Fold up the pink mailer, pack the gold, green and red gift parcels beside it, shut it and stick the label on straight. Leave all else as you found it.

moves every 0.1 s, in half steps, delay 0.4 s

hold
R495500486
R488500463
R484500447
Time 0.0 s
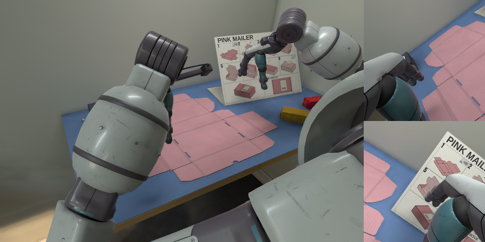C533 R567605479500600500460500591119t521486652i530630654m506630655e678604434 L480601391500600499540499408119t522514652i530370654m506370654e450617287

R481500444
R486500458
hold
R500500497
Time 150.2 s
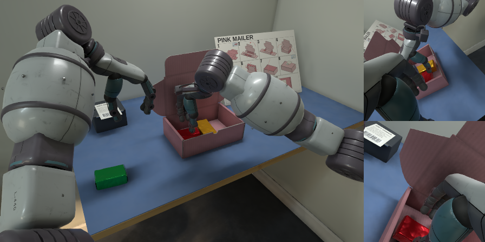C533 R501618424500600500463500593049t522523654i530593655m506593654e613616375 L462593393500600500415500447061t521483653i530401655m506401654e451590287

R483488475500486500500t500499500i500501500m500501501e498492504 L470474484500492500500
R467478449500470500500t500495500i500505500m500505501e495486507 L439450469500484500500
R458470438500462500500t500492500i500508500m500508500e502472517 L423440459500480500500
R458474438500462500500t500489500i500510500m500510500e501468518 L423450459500482500500
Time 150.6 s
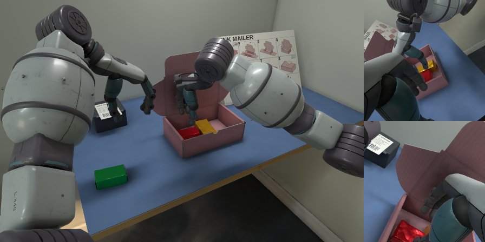C533 R501614424500600500463500593049t522523654i530593655m506593654e611613376 L462593393500600500415500447061t521483653i530401655m506401654e451590287

R457476453499462501500t500489500i500511500m500510500e491474511 L418456461500482500500
R452480462497462500500t500489500i500511500m500511500 L416462460500480500500
R449480465497462500500t500489500i500511500m500511500 L414470459500480500500
R448484463499464501500t500489500i500511500m500511500 L412476456500480500500
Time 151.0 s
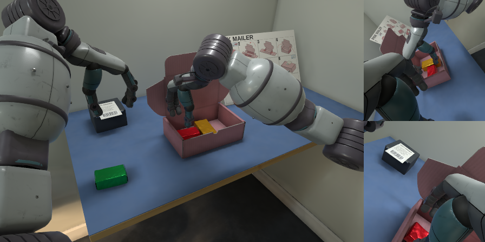C533 R494609414500600501444499583061t522518654i530599655m506599655e610610378 L450584387500600500421500438061t521483653i530401655m506401654e447586282

R448490463499464501500t500488500i500511500m500511500 L412484456500480500500
R448492463499462501500t500489499i500511499m500511499 L410490457500482500500
R448496463500462503500 L410502457499482501500
R447500462500464503500i500503500m500504500 L417510459499482501500
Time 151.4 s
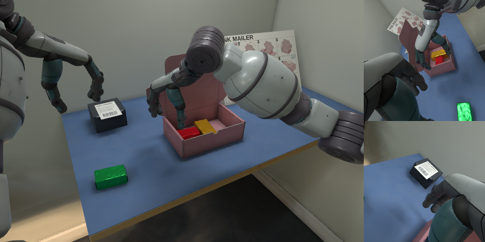C533 R484604405501600500424500564089t522504654i530613655m506613655e606604379 L432576378500600500431500428061t521483653i530401655m506401654e441581275

R448504463500464500500t500498500 L449508473
R447504462500462500500 L481502491501496501500
R449508465499464501500
R449512465499464501500
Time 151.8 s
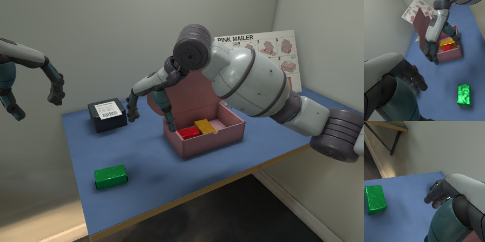C533 R473603397500600500409500541113t522492653i530625654m506625654e599602378 L413575369501600500442500419061t521483653i530401655m506401654e438577267

R449516465499464501500
R448516463499462501500e461484484
R451520464500462500500e462476488
R452522465501464501500e468462497 Le497494494
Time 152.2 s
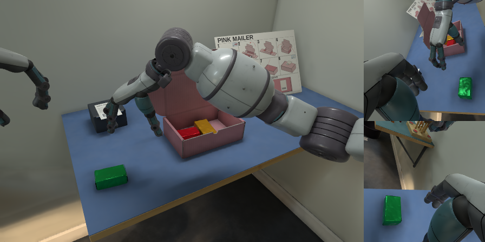C533 R462604389500600500401500515116t521490653i530626655m506626655e590599375 L408576366500600500445501417061t521483653i530401655m506401654e436577264

R453528467499464501500e470454500
R458528471499466501500e472454499
R474520483499480501500e482472498
hold
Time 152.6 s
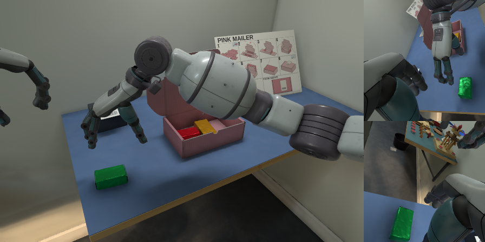C533 R451609381501600500401501486115t521490653i530626655m506626655e581595372 L408576366500600500445500417061t521483653i530401655m506401654e436577264

hold
R503500500500500500500 L503500500
hold
R499506499t500502500i500499500m500499500
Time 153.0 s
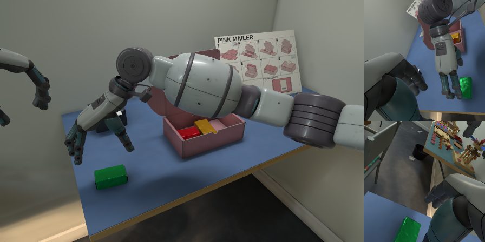C533 R443613376500600500406500467115t521490653i530626655m506626655e575586371 L408576366500600500445500417061t521483653i530401655m506401654e436576263

R500538494500498500500t500505500i500495500m500496500e512498511
R502570490500494500500t500505500e523494517
R504580496t500505500i500496500m500495500e519508509
R501570499t500505500i500496500m500495500e509520498
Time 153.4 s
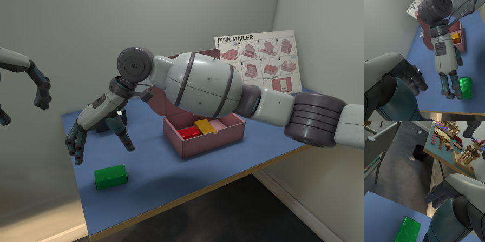C533 R444613376500600500406500467115t522490653i530626655m506626655e575586371 L408576367500600500445500417061t521483653i530401655m506401654e436576263

R501554499t500505500i500496500m500495500
R500536497t500505500i500496500m500495500
R500518500t500505500i500497500m500495500
Rt500505500i500496500m500495500
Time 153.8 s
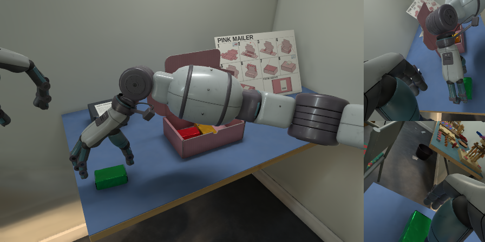C533 R444627375500600500406500465103t522497653i530620655m506621655e578586373 L408576367500600500445500417061t521483653i530401655m506401654e436576263

Rt500499500m500495500
Ri500496500m500495500
Ri500496500m500495500
Rm500495500
